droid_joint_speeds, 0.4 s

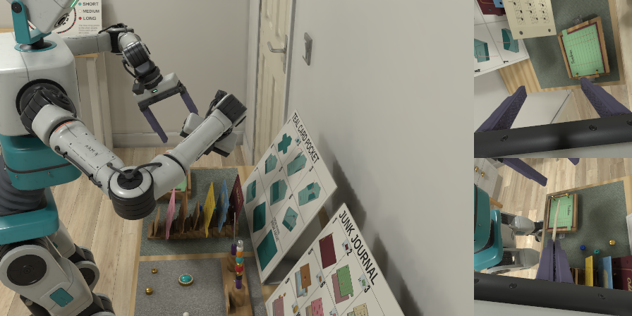R joints 51 68 -39 104 -61 95 -23, 377 -246 180, -18 62 -76, 81 -35 -47, 1. L joints 88 11 -81 112 -115 92 -22, 432 -59 172, 42 -18 -89, -77 45 -45, 109. Torso joints 340. Base. Camera -60 -1413 865, 39 79 -48, 90 -43 2

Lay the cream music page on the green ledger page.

[0.24, -0.72, -0.17, -0.92, 0.01, 0.14, 0.16, 1.00, 0.05, 0.08, -0.12, 0.25, -0.59, -0.23, 0.02, 0.15, 0.000, 0.000, 0.000, 0.000]
